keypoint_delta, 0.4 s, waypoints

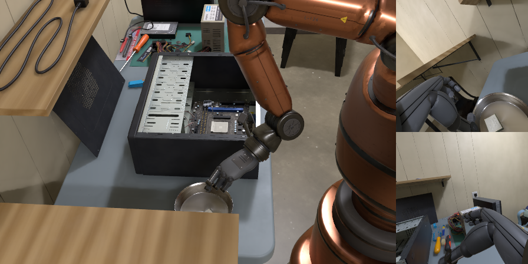R 239 695 1284, -73 44 -52, -64 -17 75, 81, tips 13 -10 103, 18 89 104, 3 90 105, -11 90 102. L 5 764 619, -44 90 -1, 63 31 71, 35, tips 13 -7 93, 12 -72 94, 5 -37 62, -8 -34 55. Camera 907, -3 69 72, 100 5 0

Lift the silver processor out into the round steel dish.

R500500500 L512493503490498500489491492t500500500i501500500m500500500r500500500
